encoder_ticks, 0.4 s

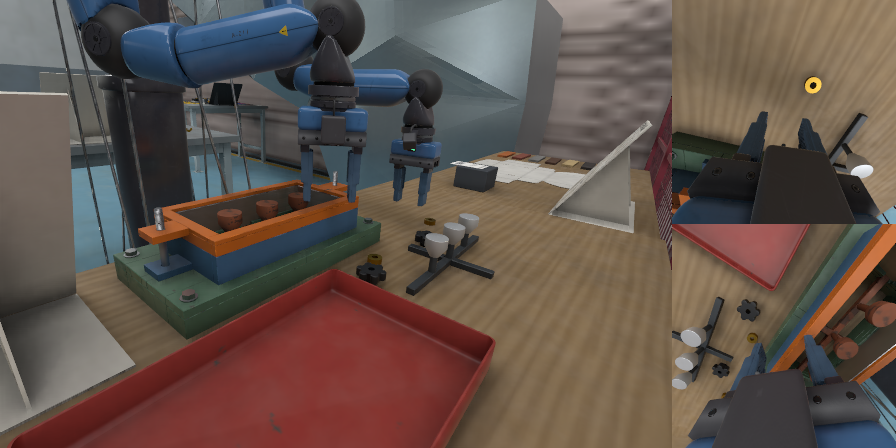R joints -24 9 93 0 -102 77, 459 -44 134, 1 0 -100, -79 -61 -1, 56. L joints 4 6 85 0 -90 89, 475 244 68, 1 0 -100, 100 4 1, 46. Torso joints 816. Base. Camera 754 -464 279, -52 78 -36, 82 57 5
1771,2154,3103,2048,892,2919,56,2094,2117,3015,2047,1020,3055,46,816,0,0,2048

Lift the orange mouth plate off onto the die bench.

1864,2030,3242,2044,874,3016,56,1965,2026,3222,2049,901,3141,56,816,0,0,2048
